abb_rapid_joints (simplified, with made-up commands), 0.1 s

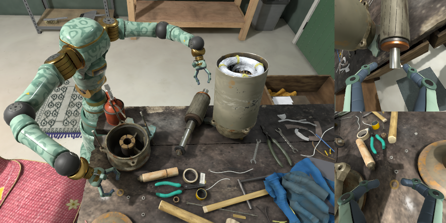R joints 118 77 -116 71 -57 45 -116, 499 -445 968, 70 23 -67, 19 -97 -14, 29, tips 0 -20 85, 0 19 85. L joints 89 40 -70 74 -89 59 -159, 581 128 989, 50 -50 -71, -82 0 -57, 40, tips 0 26 96, 0 -25 97. Torso joints 313. Camera 736 -623 1668, -25 59 -77, 90 44 4
T_ROB_R: MoveAbsJ [117.8,77.3,-116.0,71.4,-57.2,45.0,-116.2], v10, fine, tool0;
T_ROB_R: g_MoveTo 28.9;
T_ROB_R: Set_thumb [0.0,-20.4,84.6];
T_ROB_R: Set_index [0.0,19.5,84.8];
T_ROB_L: MoveAbsJ [89.3,40.1,-70.1,74.2,-88.6,59.3,-159.4], v10, fine, tool0;
T_ROB_L: g_MoveTo 40.1;
T_ROB_L: Set_thumb [0.0,25.8,96.4];
T_ROB_L: Set_index [0.0,-25.2,96.6];
Set_torso [313.3];

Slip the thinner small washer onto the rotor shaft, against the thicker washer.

T_ROB_R: MoveAbsJ [115.3,80.4,-116.4,76.1,-60.5,39.6,-121.7], v200, fine, tool0;
T_ROB_R: g_MoveTo 29.0;
T_ROB_R: Set_index [0.0,19.4,85.2];
T_ROB_L: MoveAbsJ [89.3,40.1,-70.1,74.1,-88.6,59.3,-159.5], v10, fine, tool0;
T_ROB_L: g_MoveTo 40.3;
T_ROB_L: Set_thumb [0.0,26.0,96.3];
T_ROB_L: Set_index [0.0,-26.2,96.6];
